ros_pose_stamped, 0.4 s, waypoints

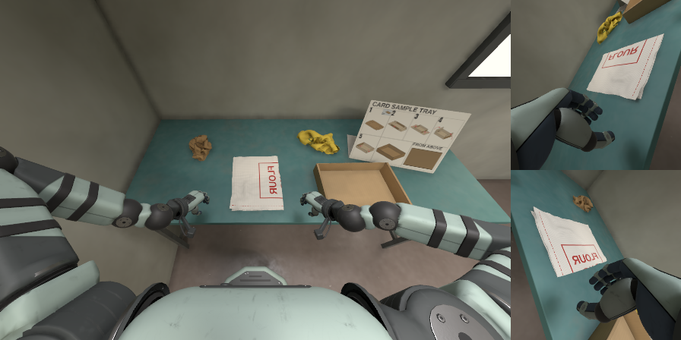R 373 -193 938, 9 5 -100, 90 43 10, 30, tips 13 18 104, 18 61 105, 3 60 105, -11 61 102. L 378 198 937, 9 -4 -100, -90 42 -10, 30, tips 12 -18 105, 17 -61 105, 4 -61 106, -10 -61 102. Base. Head 0 55. Camera 118 1 1548, 58 0 -82, 0 -100 0
right_pose: {position: {x: 0.3729, y: -0.1930, z: 0.9382}, orientation: {x: 0.533, y: 0.844, z: 0.043, w: 0.024}}
right_gripper: {position: 0.0303}
right_thumb: {thumb_x: 0.0129, thumb_y: 0.0177, thumb_z: 0.1041}
right_index: {index_x: 0.0175, index_y: 0.0608, index_z: 0.1048}
right_middle: {middle_x: 0.0034, middle_y: 0.0604, middle_z: 0.1049}
right_ring: {ring_x: -0.0105, ring_y: 0.0614, ring_z: 0.1024}
left_pose: {position: {x: 0.3778, y: 0.1979, z: 0.9368}, orientation: {x: -0.536, y: 0.842, z: -0.043, w: 0.026}}
left_gripper: {position: 0.0302}
left_thumb: {thumb_x: 0.0123, thumb_y: -0.0182, thumb_z: 0.1047}
left_index: {index_x: 0.0172, index_y: -0.0611, index_z: 0.1052}
left_middle: {middle_x: 0.0036, middle_y: -0.0607, middle_z: 0.1056}
left_ring: {ring_x: -0.0104, ring_y: -0.0613, ring_z: 0.1021}
base: {forward: 0.0000, left: 0.0000, turn_left: 0.000}
head: {pan: 0.000, tilt: 0.959}

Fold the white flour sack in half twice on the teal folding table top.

right_pose: {position: {x: 0.3775, y: -0.1934, z: 0.9363}, orientation: {x: 0.533, y: 0.845, z: 0.042, w: 0.021}}
right_gripper: {position: 0.0309}
right_thumb: {thumb_x: 0.0131, thumb_y: 0.0176, thumb_z: 0.1042}
right_index: {index_x: 0.0175, index_y: 0.0609, index_z: 0.1048}
right_middle: {middle_x: 0.0037, middle_y: 0.0597, middle_z: 0.1047}
right_ring: {ring_x: -0.0105, ring_y: 0.0622, ring_z: 0.1023}
left_pose: {position: {x: 0.3821, y: 0.1975, z: 0.9350}, orientation: {x: -0.537, y: 0.843, z: -0.041, w: 0.025}}
left_gripper: {position: 0.0304}
left_thumb: {thumb_x: 0.0128, thumb_y: -0.0186, thumb_z: 0.1043}
left_index: {index_x: 0.0178, index_y: -0.0603, index_z: 0.1056}
left_middle: {middle_x: 0.0036, middle_y: -0.0611, middle_z: 0.1056}
base: {forward: -0.0110, left: 0.0008, turn_left: 0.000}
